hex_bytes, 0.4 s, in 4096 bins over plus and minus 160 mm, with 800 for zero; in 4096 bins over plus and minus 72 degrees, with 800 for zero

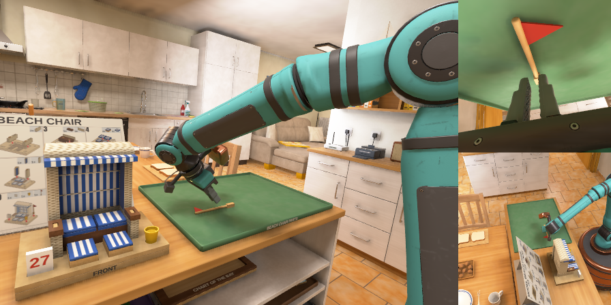R -21 286 737, 51 76 39, -61 0 80, 12. Base. Camera 1136, 2 18 98, 100 -9 0

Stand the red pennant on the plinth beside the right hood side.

8227FF8168007C57FED16800800800
